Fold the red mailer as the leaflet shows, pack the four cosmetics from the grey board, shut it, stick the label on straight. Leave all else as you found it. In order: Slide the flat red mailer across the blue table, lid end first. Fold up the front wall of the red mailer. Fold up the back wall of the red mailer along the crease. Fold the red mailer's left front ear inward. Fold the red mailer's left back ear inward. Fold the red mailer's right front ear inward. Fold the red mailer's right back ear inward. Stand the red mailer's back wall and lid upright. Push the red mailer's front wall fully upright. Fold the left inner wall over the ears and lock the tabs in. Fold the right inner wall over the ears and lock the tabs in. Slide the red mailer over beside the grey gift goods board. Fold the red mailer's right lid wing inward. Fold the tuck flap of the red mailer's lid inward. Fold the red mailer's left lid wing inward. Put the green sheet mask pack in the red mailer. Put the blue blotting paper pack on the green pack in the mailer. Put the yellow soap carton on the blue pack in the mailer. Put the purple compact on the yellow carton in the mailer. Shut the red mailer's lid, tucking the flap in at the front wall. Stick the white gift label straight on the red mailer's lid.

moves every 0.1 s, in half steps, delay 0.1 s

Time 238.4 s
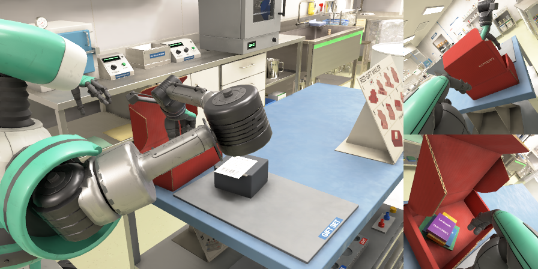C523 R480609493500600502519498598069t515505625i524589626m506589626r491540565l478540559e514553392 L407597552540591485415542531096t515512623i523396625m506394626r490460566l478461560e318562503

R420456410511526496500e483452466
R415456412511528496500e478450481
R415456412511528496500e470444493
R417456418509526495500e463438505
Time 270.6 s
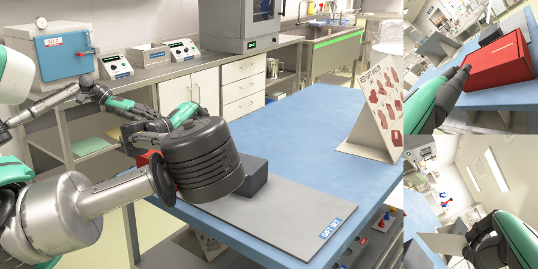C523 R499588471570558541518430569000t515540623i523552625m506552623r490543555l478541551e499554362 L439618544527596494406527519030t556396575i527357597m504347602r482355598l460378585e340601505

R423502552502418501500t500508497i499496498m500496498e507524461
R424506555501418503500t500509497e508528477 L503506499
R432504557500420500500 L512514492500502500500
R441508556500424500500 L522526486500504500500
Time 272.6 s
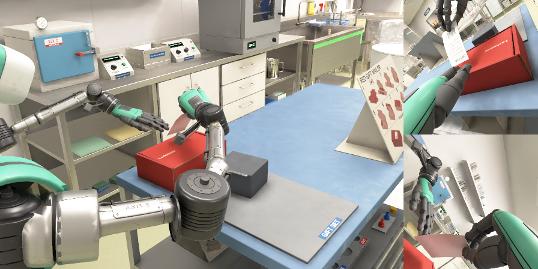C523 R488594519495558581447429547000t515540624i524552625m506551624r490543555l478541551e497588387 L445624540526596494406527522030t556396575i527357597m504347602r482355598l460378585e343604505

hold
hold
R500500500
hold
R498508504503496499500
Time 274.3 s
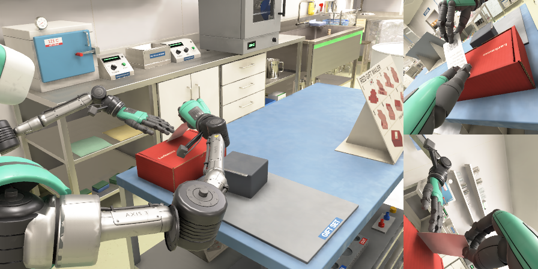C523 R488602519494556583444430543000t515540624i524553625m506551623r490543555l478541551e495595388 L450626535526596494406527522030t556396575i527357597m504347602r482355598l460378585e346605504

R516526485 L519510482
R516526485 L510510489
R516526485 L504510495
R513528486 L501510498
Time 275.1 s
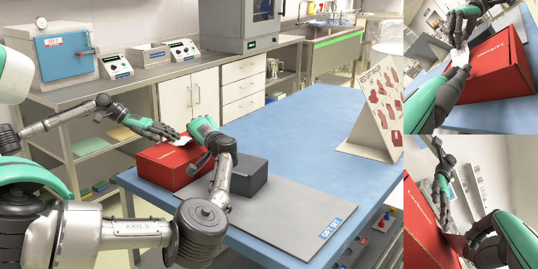C523 R493613514494556583444429543000t515540624i524553625m506551623r490543555l478541551e495602384 L454630532527596494407528522030t556396575i527357597m504347602r482355598l460378585e347607504

hold
hold
L498500499
hold
L498498499
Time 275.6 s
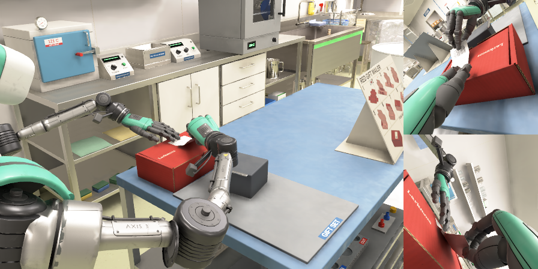C523 R493613514494556583444429543000t515540624i524553625m506551623r490543555l478541551e495602384 L454630531527596494407528522030t556396575i527357597m504347602r482355598l460378585e347607504

hold
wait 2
L500502500
L500504500
L499508497
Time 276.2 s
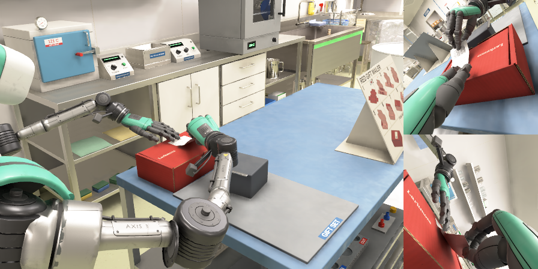C523 R493612514494556583444430543000t515540624i524553625m506551623r490543555l478541551e495601384 L454630531527596494407528522030t556396575i527357597m504347602r482355598l460378585e347607504

L499510497
L503510497m500501500
L510508493m500501501
L515508487m500502502
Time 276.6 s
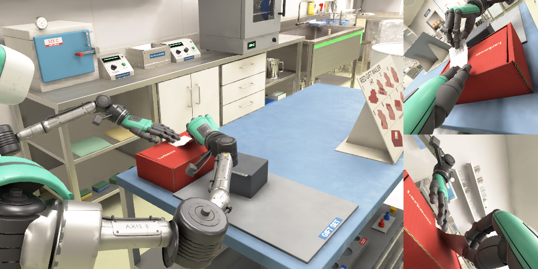C523 R493612514494556583444430543000t515540624i524553625m506551623r490543555l478541551e495601384 L454631531528596494407528522030t556396575i527357597m504345600r482355597l460378585e347608503

L516508483
L516508483
L516508485i500501501m501503503
L512508488m501503504r500501501
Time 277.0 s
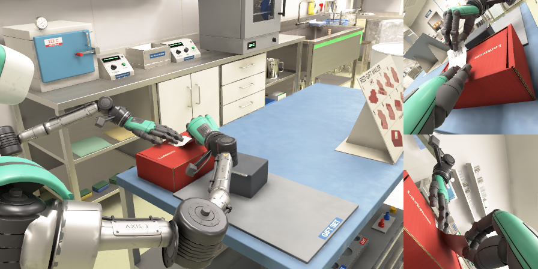C523 R493612514494556583444430543000t515540624i524553625m506551623r490543555l478541551e495601384 L457632529529596494407529522031t556396575i527356596m503345600r482354596l460378585e348609503

L508508493m502503504
Li500501502
Lm502504505r501502502
Ri499499500m500496498
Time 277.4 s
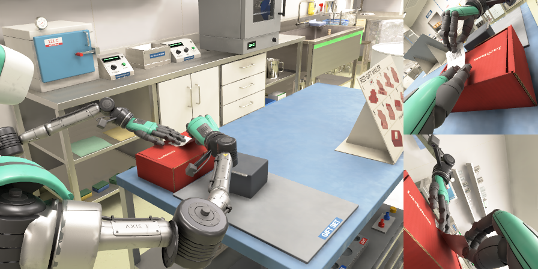C523 R493612514494556583444430543000t515540624i524553625m506551623r490543555l478541551e495602384 L459632527529595494407530522031t556396575i527356596m504345600r482354596l460378585e349609503

Rt500503499i500499500m500498499 Lm502505506
R500498500t500499500i500499500m499500500 Lr501502502
R500496500i500501500m500501500 L501510498i500502502
R503494499t500498500i500502500m500502500 Lr501502503
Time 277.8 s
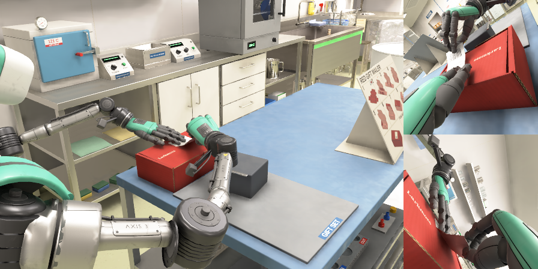C523 R493612514494556583444430543000t515540624i524553625m506551623r490543555l478541551e495601384 L459632527529595494407530522031t556396575i527356596m504345600r482355596l460378585e349609503

R505496498t500498500i500503500m500503500 Lr501503503
R506498496t500497500i500503500m500504500 Li500501501
R507498494t499493500i500507500m500507501r500498504l500500502 L500510496i499502502m501505506
R510498493t499492500i500507500m501507502l500499503 Lr501503504
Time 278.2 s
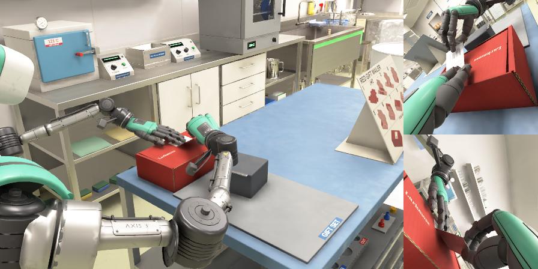C523 R493612514494556583444430543003t516537624i524555625m506554623r490543555l478541551e495601384 L459632527530595494407531522031t556396575i527356596m505345600r482355597l460378585e349609503

R510498492t498493499m501506501r500498507l501497504 L499510497r500502503
R513498491t497495499m500503501l501498505 Lm501507507
R514498489t496497499m500502500l500500503 Lr500504504
R515496487t495497500r500500502l500500503
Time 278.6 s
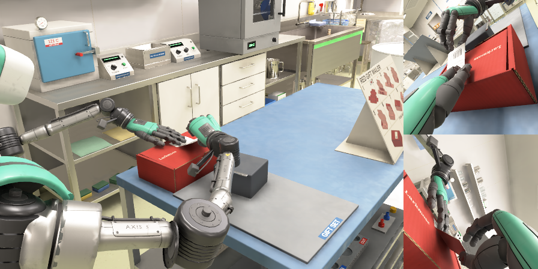C523 R494612513493556583444429543017t518530624i524562625m506561625r490541562l478539555e495601383 L459632527530595494407530522031t556396575i527356596m505345600r483354596l460378585e349610503

R514496489t494498500r500500502 Lm500508508
R512496492t493498500l501499502 Li500503503m499508508r499504505
Rr500500502 L497512501i500503503r499504505
Rt497500500 Lm498508508
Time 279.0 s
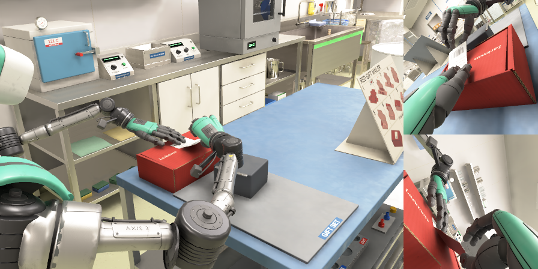C523 R496612511494556583444429543019t514528624i524562625m506562625r490541564l478539558e496601382 L459632527530595494407530523030t556396575i526356596m506346601r483355597l460378585e349609503

Rt501502500r500499501 Li500503503m498507508
Rt503503500 Li500503504
Li500502503
R498502504 Li500503504m497508508
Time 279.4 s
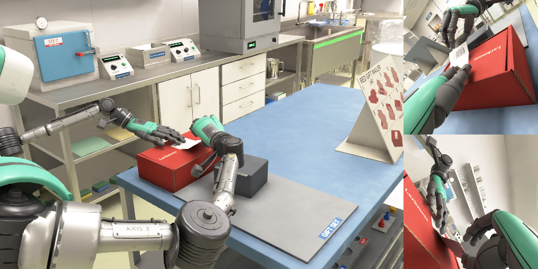C523 R497611511494556583444429543018t513529624i524562625m506562625r490540566l479539559e496601381 L459632527530595494408531523030t556396575i526357597m506346601r483355598l460378585e349610503

Li500502503
L498512504r499503503
Li501501501m497508508
Li501502502
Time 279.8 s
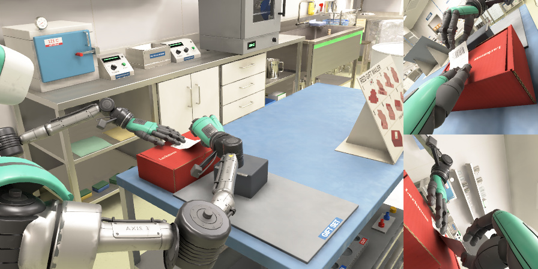C523 R496612511494556583444429543016t515531624i524562625m506562625r490540566l479539559e496601382 L459632527530595494408531523030t556396575i526357598m506347602r482356598l460378585e349610503

R503498499500502500500 Lm496508508
R517480486500512500500 Li501501501m496508508
R532462469500522500500t500496500i500504500m500504500
R540452452500530500500t500491500i500510500m500510500 Li500501500m496508508r499502502
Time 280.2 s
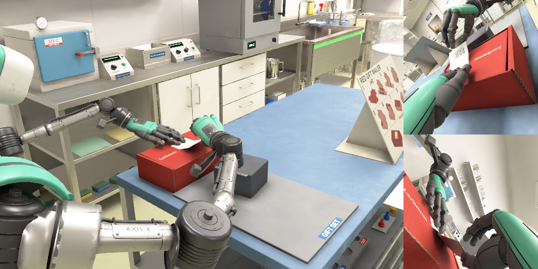C523 R498610510497556583445430545016t515531624i524562625m506562625r490540566l479539559e497600379 L459632527530595494408531523029t556396575i527358598m505347602r482356598l460378585e349610503

R542450442500536500500t500486500i500515500m500515500 Li500501500
R542450433498542499500t501483500i500517500m500517500 L498512504i501500499r500501502
R543448427499546497500t501482500i500518500m500518500 Li501500499r500501501
R545448422501548498500t500481500i500518500m500518500 Li501500498
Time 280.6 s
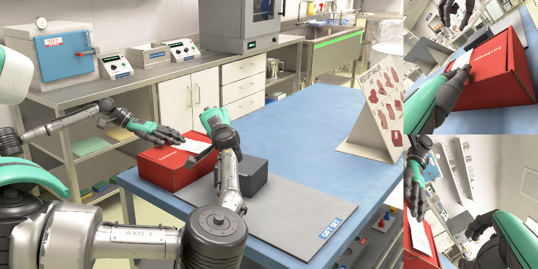C523 R506601500515556582457430556038t514521624i524574625m506574625r490540566l479539559e503590362 L459632527530595494408531523029t556396575i526358599m504347602r482356598l460378585e349610503

R545454426502544501500t500482500i500517500m500517500 Li501499497r500501501
R531474453499528502500 Li501498496m497507508
R513494486497512501500m500506500 Li501498495m497507508
Li501497494m497507507r500500499
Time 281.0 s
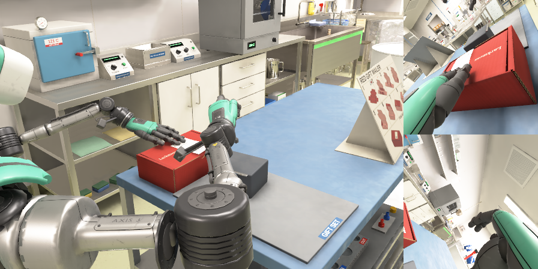C523 R517590483541555573477429566082t515498624i524596626m506596625r490540566l479539559e502571348 L459631527530595494408531523029t556396575i527358599m504348603r482356599l460378585e349609503

Li501496493m497506507r500500499
R501502503 L499512502i499500500m497506506r500500499
Lr500500499
L507512494i499502504m497511511r500500498
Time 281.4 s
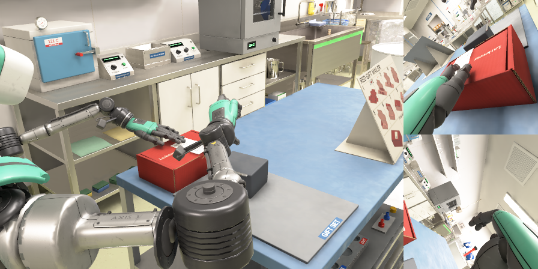C523 R517590482543555571479429568089t515494624i524599625m506599625r490540566l479539559e502571348 L459632527530595494408531523031t556396575i528354592m504346602r482356599l460378585e349610503

L521512483i500501503m497506506r500500498
L532514473r500499496
L537516468m500504503r500497495
L537514467i500500499m501503503r499496494
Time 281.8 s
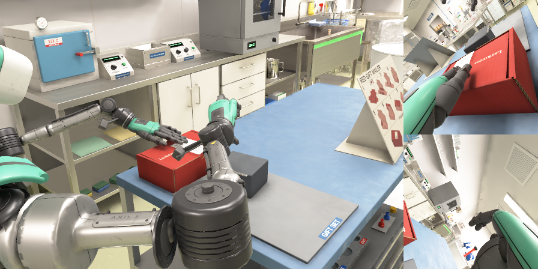C523 R517590483543555571478430568089t515494624i524599625m506599625r490540566l479539559e502571348 L462631524531595494408532522029t556396575i527356596m500349605r482357600l460378585e351610502

L537512467i500499498m502503502r500499499
L537514467m503503502
L537512467i500499498m504503501
L530510474500502509500
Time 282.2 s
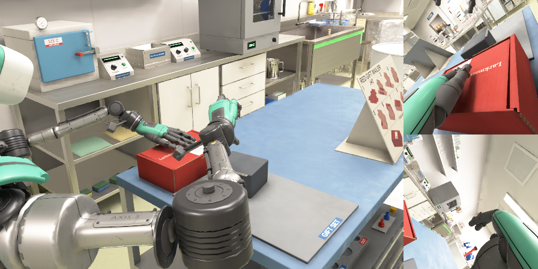C523 R517590483543555571479430568089t515494624i524599625m506599625r490540566l479539559e502571348 L469631518531595494407531521028t556396575i527358599m498349605r482355596l460378585e356611502

L516510485m505503500
Lm505503502
Lm506500499
Lm507499499
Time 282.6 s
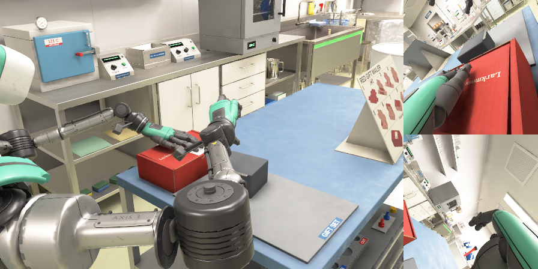C523 R517590483543556571479430568089t515494624i524599625m506599625r490540566l479539559e502571348 L473632515529595493407530521028t556396575i526358598m501348601r482355597l460378585e359611501

L497492501i501499497m506502503
L489466510i501499497m504503505r500501501
L469448530i501499497m499501503r500500501
L441448552i500500499m497498500
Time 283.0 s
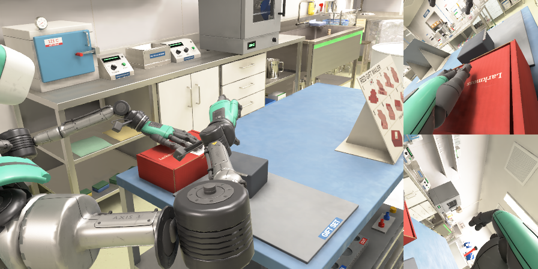C523 R517591483543556571479430568089t515494624i524599625m506599625r490540566l479539559e502571348 L473631515528596493407528522028t556396575i526358599m508348602r482355597l460378585e359610502

L421456571m496498498
L409458581i500501500
L406460584i500497496m499498498
L406462584m500497497r500500499e460468510
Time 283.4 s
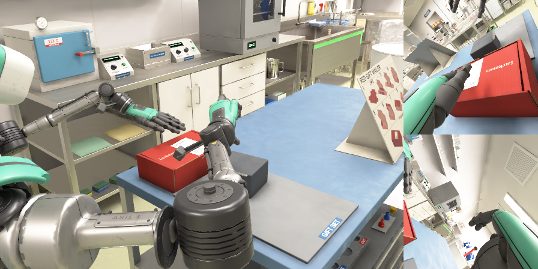C523 R517590483543556571479430568089t515494624i524599625m506599625r490540566l479539559e502571348 L457619530527596494407528522027t556396575i526361602m505348604r482355598l460378585e351605505

L428470566
L465484532m500498497
Lm500499499
Lm500501500
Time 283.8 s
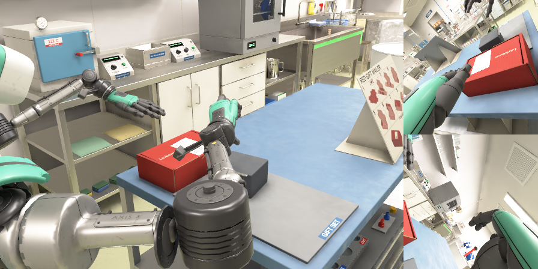C523 R517590483543556571479430568089t515494624i524599625m506599625r490540566l479539559e502571348 L442613543527596494407528522029t556396575i526360601m504346601r482355597l460378585e345600506

L501500498m500501501r500500501
hold
hold
hold
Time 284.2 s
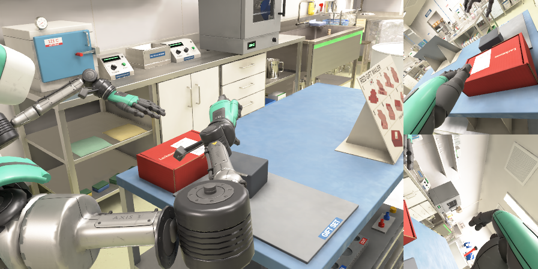C523 R517591483543556571479430568089t515494624i524599625m506599625r490540566l479539559e502571348 L442613543527596494407528522028t556396575i526360601m504346601r482355597l460378585e345600506

hold
Lr500500499
hold
hold
hold
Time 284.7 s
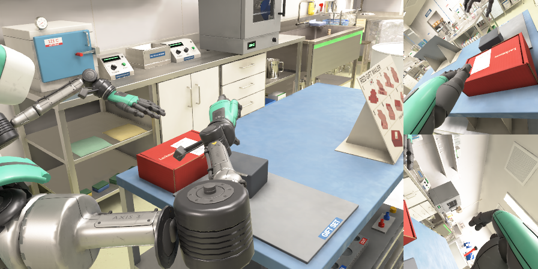C523 R517591483543556571479430568089t515494624i524599625m506599625r490540566l479539559e502571348 L442613543527596494407528522028t556396575i526359601m504346602r482355598l460378585e345600506

hold
Lr500500501
hold
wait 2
Lr500500499
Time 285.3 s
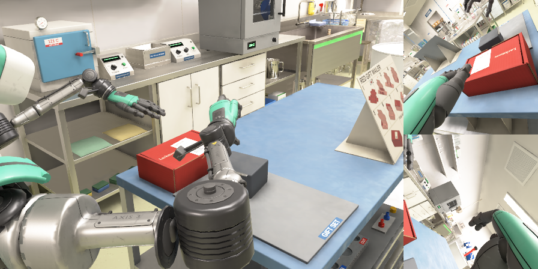C523 R517591483543556571479430568089t515494624i524599625m506599625r490540566l479539559e502571348 L442613543527596494407528522028t556396575i526359601m504346602r482355598l460378585e345600506

hold
Lr500500499
done
